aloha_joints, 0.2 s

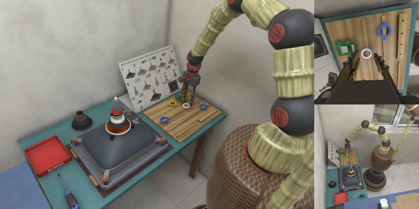R joints 33 33 37 81 0 29 72, 526 -320 57, 0 0 -100, -96 27 0, 48. Torso joints 227. Base. Camera 81 609 834, 45 -63 -63, -79 -61 5
[0.576, 0.568, 0.652, 1.405, 0.006, 0.507, 1.265, 0.36, 0.227, 0.000, 0.000, 0.000]

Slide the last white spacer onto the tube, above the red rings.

[0.577, 0.593, 0.657, 1.391, 0.007, 0.493, 1.264, 0.36, 0.227, 0.000, 0.000, 0.000]
